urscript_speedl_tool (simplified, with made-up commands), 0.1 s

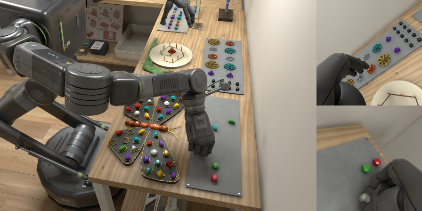R 135 664 491, 0 100 0, 26 0 -97, 5, tips 15 32 124, 16 60 125, 7 44 73, -10 41 65, -21 39 59. L 75 506 1013, 0 100 0, -98 0 20, 96, tips 15 12 123, 21 -106 124, 4 -106 125, -13 -107 122, -28 -104 102. Base. Camera 1467, 0 69 72, 100 0 0

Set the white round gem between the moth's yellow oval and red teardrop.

right: speedl(in_tool([-0.004, -0.002, -0.079, 0.00, 0.00, 0.00]), a=5)
right: rq_move(255)
right: set_thumb([0.000, 0.010, 0.003])
right: set_index([0.002, -0.015, 0.005])
right: set_middle([0.000, 0.001, -0.012])
right: set_ring([0.000, 0.000, -0.012])
right: set_little([0.001, 0.000, -0.013])
left: speedl(in_tool([0.000, 0.000, 0.000, 0.00, 0.00, 0.00]), a=5)
left: rq_move(0)
left: set_thumb([0.000, 0.000, 0.000])
left: set_index([0.000, 0.000, 0.000])
left: set_middle([0.000, 0.000, 0.000])
left: set_ring([0.000, 0.000, 0.000])
left: set_little([0.000, 0.000, 0.000])
set_base([0.000, 0.000, 0.00])
